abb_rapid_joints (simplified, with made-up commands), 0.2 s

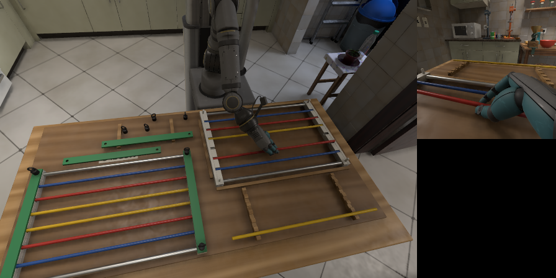R joints 26 9 22 125 101 33 -72, 510 109 32, 14 73 -67, 99 -10 10, 0, tips 13 31 105, 13 48 106, 5 34 60. Torso joints 357. Base. Camera 830 -222 612, -56 16 -82, 19 98 6
MoveAbsJ [26.1,9.5,22.5,125.5,100.8,33.0,-71.6], v10, fine, tool0;
g_MoveTo 0.0;
Set_thumb [12.8,30.8,104.5];
Set_index [13.2,48.3,106.2];
Set_middle [5.3,33.7,60.1];
Set_torso [357.2];
Set_base [0.0,0.0,0.0];

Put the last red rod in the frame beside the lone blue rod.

MoveAbsJ [25.8,10.0,22.5,125.6,101.4,32.2,-73.1], v30, fine, tool0;
Set_thumb [13.0,32.9,104.6];
Set_index [13.4,45.5,105.4];
Set_middle [5.3,33.6,60.0];
